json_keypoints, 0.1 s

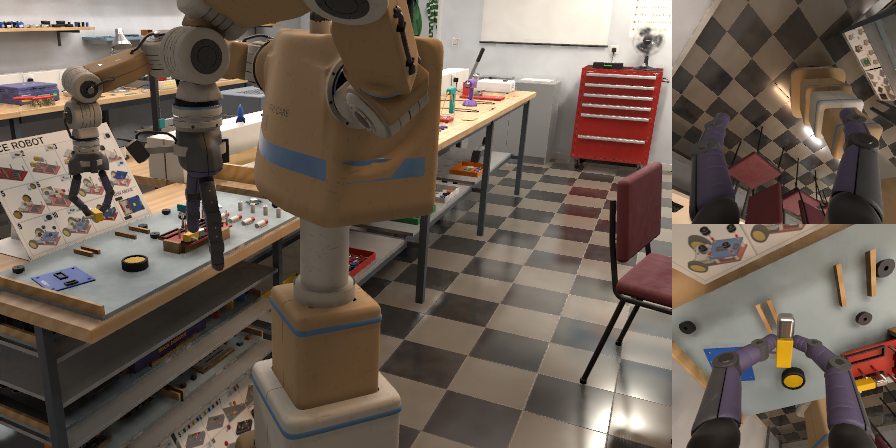R 408 -496 116, 0 0 -100, -96 -28 0, 12, tips 0 -14 145, 0 15 146. L 304 310 300, 0 0 -100, 0 -100 0, 126, tips 0 75 146, 0 -74 147. Base. Camera 462 1099 588, -38 -87 -32, -92 40 2
{"right": {"points": [408.5, -495.6, 236.0, 424.0, -491.1, 116.0, 392.9, -500.0, 116.0], "thumb": [0.0, -14.0, 145.2], "index": [0.0, 15.0, 145.9]}, "left": {"points": [304.2, 309.9, 420.0, 304.0, 237.0, 299.9, 304.0, 383.1, 300.2], "thumb": [0.0, 74.6, 146.0], "index": [0.0, -74.0, 146.6]}, "base": [0.0, 0.0, 0.000]}

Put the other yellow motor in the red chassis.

{"right": {"points": [410.0, -494.4, 236.0, 419.6, -491.5, 116.0, 400.1, -497.1, 116.0], "thumb": [0.0, 7.1, 133.8], "index": [0.0, -17.1, 127.6]}, "left": {"points": [305.4, 311.4, 419.3, 305.2, 238.5, 299.3, 305.2, 384.6, 299.4]}, "base": [-3.1, -2.6, -0.002]}
